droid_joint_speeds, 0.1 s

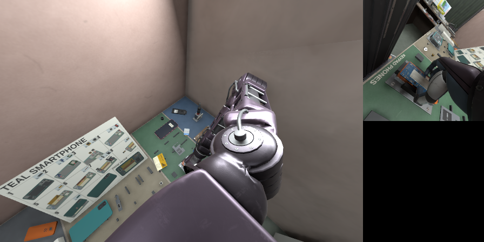R joints 58 67 -137 117 -8 -3 28, 167 -193 27, 1 2 -100, -1 100 2, 21, tips 14 15 91, 14 62 92, 6 37 54, -9 35 48, -18 35 44. Torso joints 802. Base. Camera 101 -52 708, 40 -38 -84, -69 -72 0

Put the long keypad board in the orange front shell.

[0.05, -0.05, -0.03, -0.08, 0.05, 0.15, 0.05, 0.92, 0.000, 0.000, 0.000, 0.000, 0.000, 0.000, 0.000, 0.000, 0.000, 0.000, 0.000, 0.000, 0.000, 0.000, 0.000, 0.000, 0.000, 0.000, 0.00]
